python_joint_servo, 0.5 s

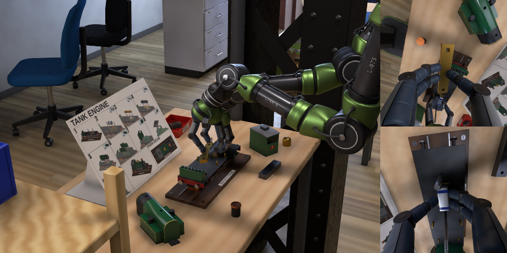R joints -25 21 63 -22 -49 -146, 614 -6 941, 0 -1 -100, -100 0 0, 18, tips 0 -18 144, 12 17 146, -12 17 146. L joints -8 4 103 -17 -71 -155, 550 191 1042, 0 0 -100, 95 30 0, 9, tips 0 13 144, 12 -13 146, -12 -13 146. Torso joints 830. Base. Camera -82 1416 1756, 44 -79 -42, -88 -48 -2
right.servo_j([-0.439, 0.373, 1.099, -0.383, -0.857, -2.544])
right.gripper.move(0.018)
right.move_thumb(0.000, -0.018, 0.144)
right.move_index(0.012, 0.017, 0.146)
right.move_middle(-0.012, 0.017, 0.146)
left.servo_j([-0.132, 0.071, 1.803, -0.296, -1.233, -2.700])
left.gripper.move(0.009)
left.move_thumb(0.000, 0.013, 0.144)
left.move_index(0.012, -0.013, 0.146)
left.move_middle(-0.012, -0.013, 0.146)
torso.move(0.830)
base.move(0.000, 0.000, 0.000)

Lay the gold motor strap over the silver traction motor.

right.servo_j([-0.441, 0.321, 1.335, -0.343, -1.032, -2.613])
right.gripper.move(0.036)
right.move_thumb(0.000, -0.027, 0.145)
right.move_index(0.012, 0.027, 0.146)
right.move_middle(-0.012, 0.026, 0.146)
left.servo_j([-0.161, 0.086, 1.785, -0.303, -1.235, -2.688])
left.gripper.move(0.000)
left.move_thumb(0.000, 0.002, 0.139)
left.move_index(0.012, -0.007, 0.143)
left.move_middle(-0.012, -0.007, 0.143)
